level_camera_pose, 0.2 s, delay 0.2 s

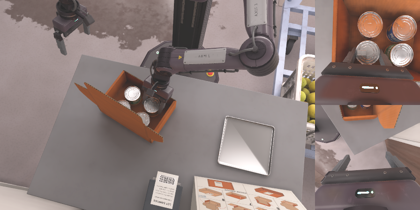R -300 839 566, -11 98 -18, -53 -21 -82, 110. L -42 1079 415, -24 90 -37, -84 0 55, 64. Base. Camera 1119, -2 93 36, 100 2 0
R425710392489598482447479418110 L490770354476590463416500555064 B500500500

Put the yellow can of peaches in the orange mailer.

L490770354476590463416500555079
